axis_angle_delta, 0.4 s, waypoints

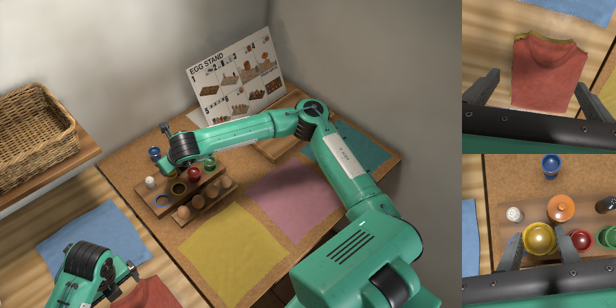R 705 -62 153, 48 1 -88, 3 -100 0, 45. L 477 281 169, -1 0 -100, 0 -100 0, 110. Base. Camera 90 266 1070, 44 -43 -79, -69 -72 1

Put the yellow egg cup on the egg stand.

right position: -1.6 -0.8 -4.2; rotation: -0.03 0.29 -0.96 1.5; gripper: 3.9
left position: 0.1 0.0 0.0
